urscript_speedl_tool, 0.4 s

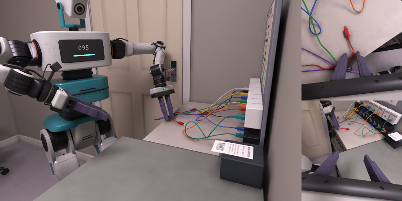R -189 227 660, 72 54 43, 51 0 -86, 80. L 84 374 980, 22 93 -30, -80 0 -59, 28. Base. Camera 1193, -1 27 96, 100 4 0

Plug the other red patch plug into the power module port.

speedl(in_tool([0.000, 0.000, 0.000, 0.00, 0.00, 0.00]), a=5) # right
rq_move(96) # right
speedl(in_tool([0.038, -0.003, -0.026, 0.03, 0.25, -0.04]), a=5) # left
rq_move(200) # left
set_base([0.000, 0.000, 0.000])
